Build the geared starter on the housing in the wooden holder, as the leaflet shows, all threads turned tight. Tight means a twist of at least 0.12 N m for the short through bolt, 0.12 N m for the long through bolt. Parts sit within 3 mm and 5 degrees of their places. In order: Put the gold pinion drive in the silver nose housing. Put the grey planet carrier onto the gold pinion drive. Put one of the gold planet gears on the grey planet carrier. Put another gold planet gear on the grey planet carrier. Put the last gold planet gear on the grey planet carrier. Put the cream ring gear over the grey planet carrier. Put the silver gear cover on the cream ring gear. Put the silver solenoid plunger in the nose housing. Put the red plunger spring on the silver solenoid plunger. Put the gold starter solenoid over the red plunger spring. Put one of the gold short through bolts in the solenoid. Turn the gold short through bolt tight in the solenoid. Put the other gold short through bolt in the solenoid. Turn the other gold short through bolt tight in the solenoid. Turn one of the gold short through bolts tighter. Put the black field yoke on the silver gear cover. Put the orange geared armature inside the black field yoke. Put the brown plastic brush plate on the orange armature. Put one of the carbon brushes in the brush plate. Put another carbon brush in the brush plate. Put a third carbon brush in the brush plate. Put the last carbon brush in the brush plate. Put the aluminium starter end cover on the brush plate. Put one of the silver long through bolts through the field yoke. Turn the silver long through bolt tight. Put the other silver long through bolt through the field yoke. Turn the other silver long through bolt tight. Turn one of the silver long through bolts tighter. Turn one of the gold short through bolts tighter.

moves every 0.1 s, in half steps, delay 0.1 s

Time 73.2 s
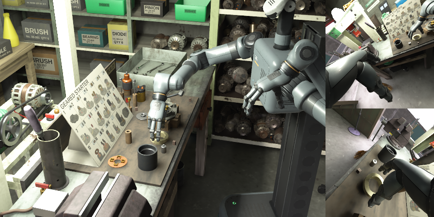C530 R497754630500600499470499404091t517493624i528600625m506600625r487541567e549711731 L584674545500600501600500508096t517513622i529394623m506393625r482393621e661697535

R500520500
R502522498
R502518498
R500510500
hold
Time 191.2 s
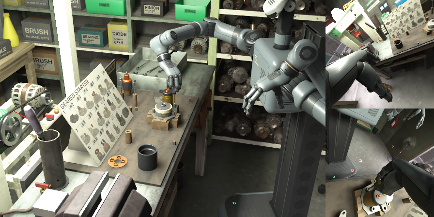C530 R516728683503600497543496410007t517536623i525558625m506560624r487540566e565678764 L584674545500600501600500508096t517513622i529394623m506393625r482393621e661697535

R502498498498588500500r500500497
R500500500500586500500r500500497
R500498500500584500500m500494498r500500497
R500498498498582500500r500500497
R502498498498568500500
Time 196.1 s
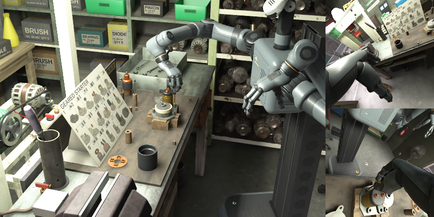C530 R515728683503600498557496418008t517536624i525560625m506559625r487540566e562679761 L584674545500600501600500508096t517513622i529394623m506393625r482393621e661697535

R504498500498586500500m500494497r500500497
R504498498498588500500t502514495m500493497r500500497
R502498498500588500500i499493497m500492497r500500497
R502498498500586500500r500500497
R502498498500584502500
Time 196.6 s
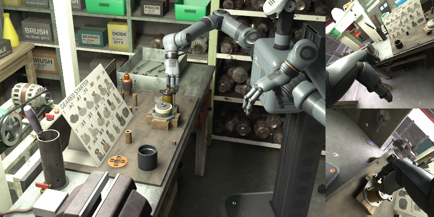C530 R516728683500600497488497401007t516536624i525559625m506559625r487540561e576672771 L584674545500600501600500508096t517513622i529394623m506393625r482393621e661697535

R502498498498582502500r500501497
R502498498498568500500
R500498498498550500500
R500498498498530500500r500501498
Rt502512496i500495499m500493497
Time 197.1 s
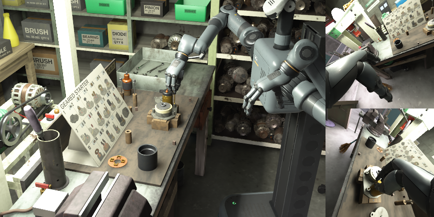C530 R516728682498600497434496425006t517536623i525558624m506559625r487541558e586668775 L584674545500600500600500508096t517513622i529394623m506393625r482393621e661697535

Rt502509497i500497499m500494497r500501499
hold
Rt502508498i500497499m500495498r500501500
Rt500504499i500499500m500498499
Rt499500500i500501500m500501500r500499500
R500498500t500499500i500501500m500501500r500499500
Rt500498500i500502500m500502500
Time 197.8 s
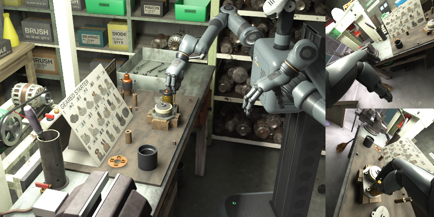C530 R516727682498600497432496427010t517534624i525560624m506561625r487542557e586668775 L584674545500600500600500508096t517513622i529394623m506393625r482393621e661697535

Rt500498500i500502500m500502500
Rt500495500i500505500m500504500
Ri500504500r500499505
Rr500498506
Rr500498506
Rr500500505
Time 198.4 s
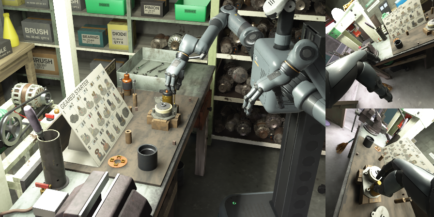C530 R516727682498600497432496427019t517529624i525564624m506565625r487540561e586668775 L584674545500600500600500508096t517513622i529394623m506393625r482393621e661697535

Rr500500504
hold
R500500500500492500500
R500500500500480500500r500500501e498492498
R498500502502456500500
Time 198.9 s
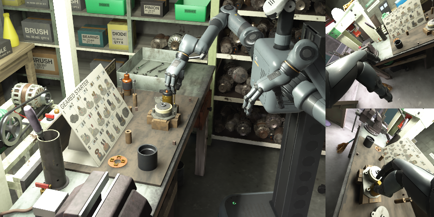C530 R516727682498600497434496425020t517529624i525565624m506565625r487540566e586668775 L584674545500600500600500508096t517513622i529394623m506393625r482393621e661697535

R496502504502434500500
R498500502500422500500
R498498500500414500500
R498498498500410500500
R498500498500412500500
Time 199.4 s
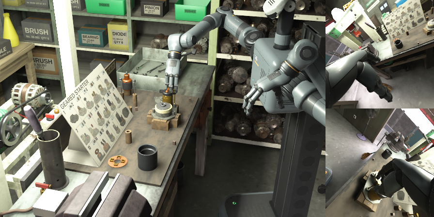C530 R516728683499600497487496401020t517529624i525565624m506565625r487540567e579670772 L584674545500600500600500508096t517513622i529394623m506393625r482393621e661697535

R498500500500412498500e430532456
R498500502500410498500
R498502500502422500500
R498502500502442500500
R498500502502464500500
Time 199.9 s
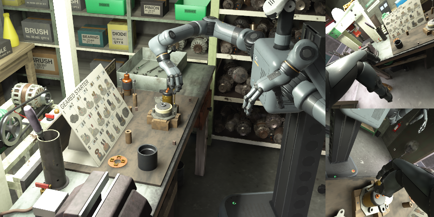C530 R515727683503600496561495421020t517529624i525565624m506565625r487540567e561679761 L584674545500600500600500508096t517513622i529394623m506393625r482393621e661697535

R500500502
hold
hold
hold
Rt500502499m500498499
Rt500506499i500496500m500494499
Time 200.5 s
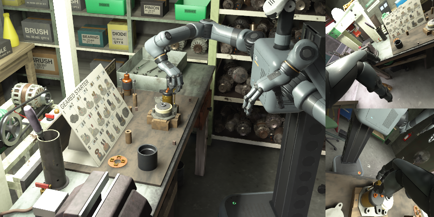C530 R515728683504600497573495431020t517529624i525565624m506565625r487540567e558680757 L584674545500600500600500508096t517513622i529394623m506393625r482393621e661697535

Rt500505500
Ri500496500m500495500
R500500500500502500500t500503500i500495500m500501500
R500500500500512500500t500504500i500501500m500501500
R500500500500526500500t500505500i500501500e516488517
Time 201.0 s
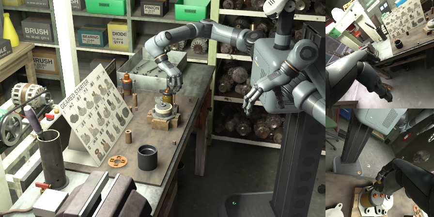C530 R515728683504600497572496430010t517534624i525561625m506560624r487540567e558680757 L584674545500600501600500508096t517513622i529394623m506393625r482393621e661697535

R502500500500552500500t500503499i500497499m500497499
R504500500500574500500t501507497i499493498m500495498r500500497
R506500499500586500500t501505498m500496499
R504500500498588500500t502508497m500497499r500500497
R504498500498588502500t502509497m500497499r500500497e572458537
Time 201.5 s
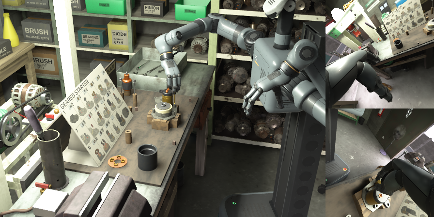C530 R516728683502600497520496402008t516535623i525560624m506559624r487540564e569675767 L584674545500600501600500508096t517513622i529394623m506393625r482393621e661697535

R504500500500588502500t503511497i500494499m500496499r500500497
R504500498500584500500t503511496i499494498m500496498r500500497
R502500498498580500500t503512496i499493498m500495498r500500497
R502498498498568500500
R502498496498552502500r500501497
